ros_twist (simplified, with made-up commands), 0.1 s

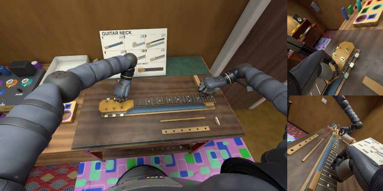R 469 -396 931, -7 34 -94, 9 94 33, 0, tips 21 44 80, 19 40 121, 6 43 75, -10 40 66, -22 39 60. L 522 49 923, 0 -1 -100, 83 -56 0, 3, tips 15 -34 124, 16 -59 125, 7 -45 63, -10 -42 56, -22 -42 51. Base. Head -9 54. Camera 121 -11 1492, 58 -9 -81, -16 -99 0

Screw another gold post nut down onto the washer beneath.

right_twist: {linear: {x: 0.000, y: 0.000, z: 0.000}, angular: {x: 0.00, y: 0.00, z: 0.00}}
right_gripper: {position: 0.000}
right_thumb: {thumb_x: 0.000, thumb_y: 0.000, thumb_z: 0.000}
right_index: {index_x: 0.000, index_y: -0.013, index_z: -0.010}
right_middle: {middle_x: 0.000, middle_y: 0.000, middle_z: 0.000}
right_ring: {ring_x: 0.000, ring_y: 0.000, ring_z: 0.000}
right_little: {little_x: 0.000, little_y: 0.000, little_z: 0.000}
left_twist: {linear: {x: 0.005, y: 0.002, z: 0.001}, angular: {x: 0.00, y: 0.00, z: 0.00}}
left_gripper: {position: 0.005}
left_thumb: {thumb_x: 0.004, thumb_y: 0.012, thumb_z: 0.002}
left_index: {index_x: -0.001, index_y: -0.015, index_z: 0.002}
left_middle: {middle_x: 0.000, middle_y: 0.000, middle_z: 0.000}
left_ring: {ring_x: 0.000, ring_y: 0.000, ring_z: 0.000}
left_little: {little_x: 0.000, little_y: 0.000, little_z: 0.000}
cmd_vel: {linear: {x: 0.000, y: 0.000}, angular: {z: 0.00}}
head: {pan: 0.00, tilt: 0.00}
